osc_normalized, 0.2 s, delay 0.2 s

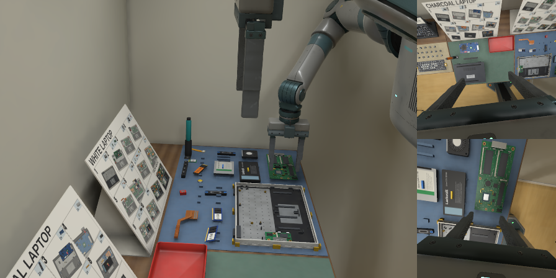R 282 -479 59, 0 0 -100, -100 4 0, 77. L 485 192 513, 0 0 -100, 0 -100 0, 128. Base. Camera 550 908 736, -1 -92 -39, -100 0 3

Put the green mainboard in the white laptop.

[-0.022, -0.132, -0.036, -0.001, -0.001, -0.006, -0.20, 0.000, 0.000, 0.000, 0.000, 0.000, 0.000, -1.00, 0.000, 0.000, 0.000]
